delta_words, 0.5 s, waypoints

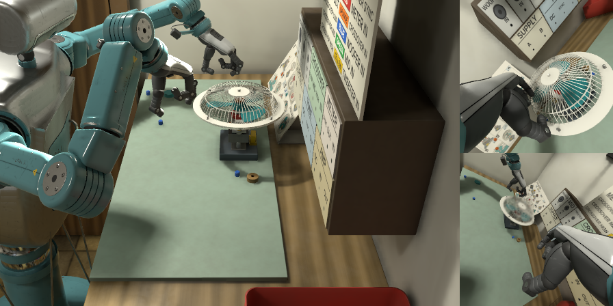R -109 526 980, 0 100 0, 70 0 71, 40, tips 15 9 115, 15 84 117, 6 44 74. L -16 659 1425, 4 100 -3, -96 5 26, 30, tips 16 -16 107, 16 -78 108, 6 -44 74. Base. Camera 1671, 0 54 84, 100 -1 0

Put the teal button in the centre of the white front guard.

R right 0 close 1t500500500m500500500 L left 110 down 48 away 156 tipaway 1 cw 9 tipleft 2 open 1t500500500i500500500m500500500 B500500500
